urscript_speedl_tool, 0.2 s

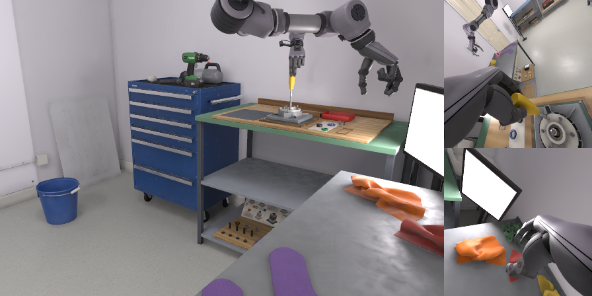R 444 123 1011, 0 100 0, 100 0 -2, 53, tips 15 13 124, 24 81 125, 5 81 126, -11 40 66, -27 38 59. L 355 140 1782, 3 100 -4, 20 3 98, 19, tips 15 -28 124, 22 -63 126, 5 -59 125, -12 -43 56, -28 -40 51. Base. Camera 1243, 0 29 96, 100 -1 0

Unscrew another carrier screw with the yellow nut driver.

speedl(in_tool([0.000, 0.000, 0.000, 0.00, 0.00, 0.00]), a=5) # right
rq_move(114) # right
set_thumb([0.000, 0.000, 0.000]) # right
set_index([0.000, 0.000, 0.000]) # right
set_middle([0.000, 0.000, 0.000]) # right
set_ring([0.000, 0.000, 0.000]) # right
set_little([0.000, 0.000, 0.000]) # right
speedl(in_tool([0.002, 0.001, 0.014, -0.04, -0.04, -1.05]), a=5) # left
rq_move(245) # left
set_thumb([0.000, 0.000, 0.000]) # left
set_index([0.000, 0.000, 0.000]) # left
set_middle([0.000, 0.000, 0.000]) # left
set_ring([0.000, 0.000, 0.000]) # left
set_little([0.000, 0.000, 0.000]) # left
set_base([0.000, 0.000, 0.00])
